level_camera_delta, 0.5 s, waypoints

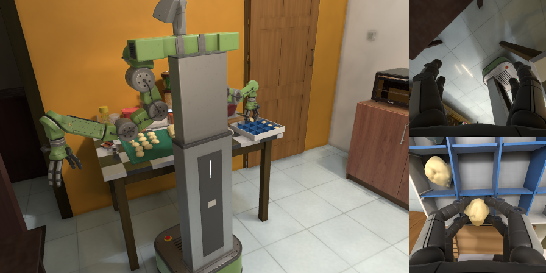R 314 709 1973, 0 100 0, -85 0 -52, 23, tips 19 -20 146, 18 19 146, -18 19 147, -18 -20 146. L -643 616 1092, 0 100 0, 21 0 98, 126, tips 18 74 147, 18 -74 147, -18 -74 147, -18 74 147. Base. Camera 754, -2 39 92, 100 4 0

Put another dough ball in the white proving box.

R460460490500490500561t500470500i500531500m500531500r500470500 L499500500500500500500 B500500500
